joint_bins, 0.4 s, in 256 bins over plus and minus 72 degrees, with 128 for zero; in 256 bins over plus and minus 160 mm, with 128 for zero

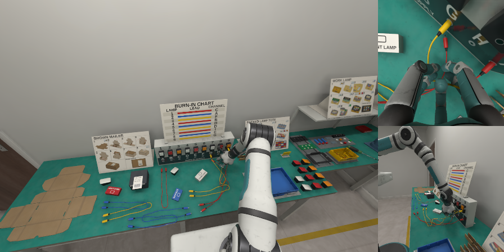R joints 26 66 84 46 30 36, 648 -186 67, 28 26 -92, -17 -93 -31, 19, tips 0 -16 146, 15 -5 147, 10 13 147, 12 -17 93, -15 -5 146. Torso joints 834. Base. Camera 28 172 1010, 76 -12 -64, -16 -99 0

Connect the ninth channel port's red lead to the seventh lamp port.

142 137 128 182 153 72 31 128 128 128 128 128 128 128 128 128 128 128 128 128 128 128 128 128 128 128
